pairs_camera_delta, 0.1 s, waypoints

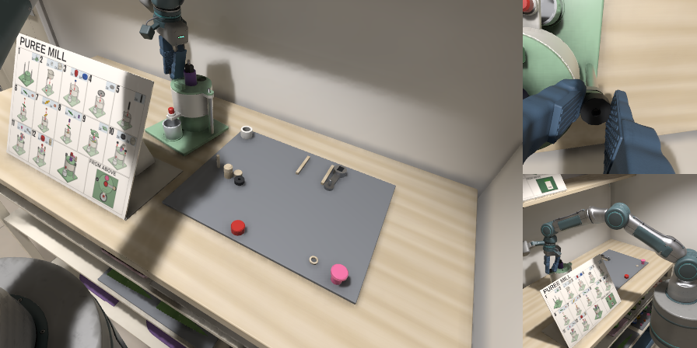R -257 -295 871, -17 64 75, -65 -65 40, 23. Base. Camera 546, 6 -73 -68

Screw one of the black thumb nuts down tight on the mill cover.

position x=+8 y=-3 z=+4 rotation rx=-0.8 ry=+21.6 rz=+19.9 grip=-10 | base forward=+0 left=-1 turn_left=+0.0
